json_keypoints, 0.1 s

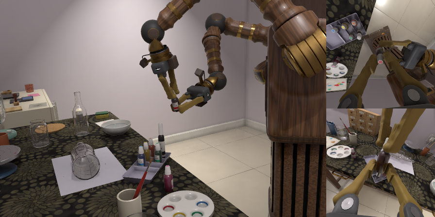R 421 128 178, 51 81 -30, 84 -54 -1, 23. L 433 147 233, -18 -25 -95, -7 -96 26, 15. Camera 148 1036 418, 33 -91 -25, -94 -33 -6
{"right": {"points": [360.5, 30.8, 213.1, 403.4, 139.3, 177.9, 439.6, 116.4, 177.3]}, "left": {"points": [454.2, 177.3, 346.8, 431.8, 130.4, 237.3, 434.2, 164.2, 227.9]}}

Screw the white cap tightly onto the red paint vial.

{"right": {"points": [360.6, 31.0, 213.3, 412.9, 133.5, 177.9, 430.0, 122.7, 177.7]}, "left": {"points": [454.3, 177.1, 346.7, 432.0, 133.0, 236.4, 434.0, 161.4, 228.6]}}
